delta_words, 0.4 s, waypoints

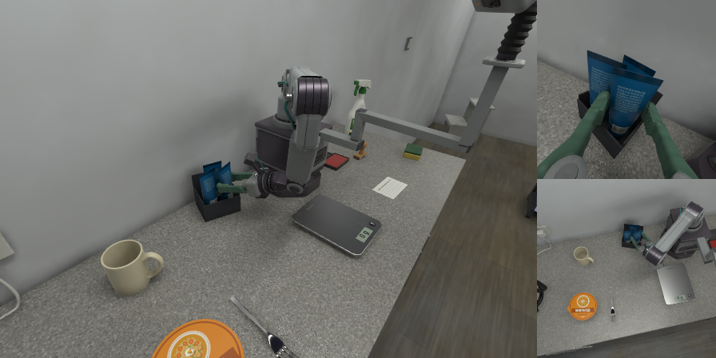R -106 438 652, -86 31 42, 43 -1 90, 50. Camera 539, 1 54 84, 100 -2 0

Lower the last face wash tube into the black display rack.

R down 5 tipaway 0 open 11
